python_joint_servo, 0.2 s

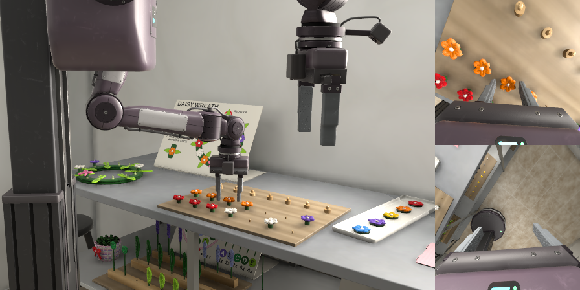R joints -31 120 23 122 -67 16 139, 393 -329 331, 0 0 -100, 0 -100 0, 110. L joints -18 -6 12 104 16 -84 48, 335 297 35, 0 0 -100, 98 -22 0, 49. Torso joints 850. Base. Camera 185 -999 434, 9 98 -18, 100 -9 1
right.servo_j([-0.536, 2.096, 0.400, 2.132, -1.161, 0.273, 2.431])
right.gripper.move(0.110)
left.servo_j([-0.323, -0.106, 0.213, 1.808, 0.274, -1.468, 0.840])
left.gripper.move(0.049)
torso.move(0.850)
base.move(0.000, 0.000, 0.000)

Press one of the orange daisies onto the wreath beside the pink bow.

left.servo_j([-0.318, -0.113, 0.221, 1.786, 0.270, -1.445, 0.836])
